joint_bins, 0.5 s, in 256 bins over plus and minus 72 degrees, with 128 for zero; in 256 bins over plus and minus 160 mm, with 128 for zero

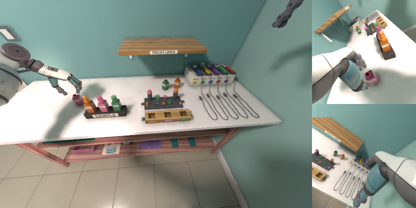R joints 46 108 14 115 103 -76 29, 556 -464 463, 0 0 -100, 100 0 0, 119, tips 21 -14 152, 30 130 154, 6 130 155. L joints 88 54 -38 70 97 -91 -64, 792 471 109, 0 1 -100, -29 96 1, 49, tips 21 -23 153, 33 -93 154, 9 -92 154. Torso joints 402. Base. Head -5 45. Camera 228 -8 514, 70 -7 -71, -10 -100 0

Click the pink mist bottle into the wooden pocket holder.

128 128 128 128 128 128 128 255 128 128 128 128 128 128 128 128 128 127 128 128 130 128 129 128 105 128 128 128 128 128 128 128 128 128 128 128 128 128 128 128
